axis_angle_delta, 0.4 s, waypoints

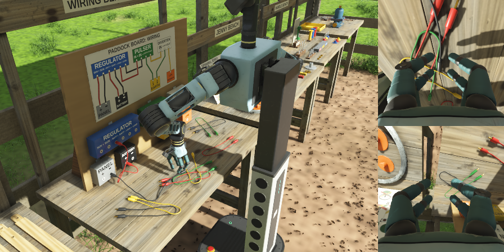R 297 -401 239, 7 2 -100, -17 99 0, 36, tips 19 -26 131, 19 26 131, -19 26 131, -19 -26 131. L 269 225 52, 0 0 -100, 98 -19 0, 25, tips 19 21 131, 19 -20 131, -19 -22 131, -19 21 131. Base. Camera -492 1227 992, 50 -72 -49, -83 -56 -2

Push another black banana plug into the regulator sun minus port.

right position: 0.0 0.0 0.0; gripper: 3.6; thumb: 0.0 0.0 0.0; index: 0.0 0.0 0.0; middle: 0.0 0.0 0.0; ring: 0.0 0.0 0.0
left position: 0.2 0.0 -2.7; rotation: -0.01 -0.05 -1.00 2.5; gripper: 0.7; thumb: 0.0 -0.6 -0.2; index: 0.0 0.8 -0.3; middle: 0.0 0.8 -0.2; ring: 0.0 -0.9 -0.2
base: 0.0 0.0 0.0
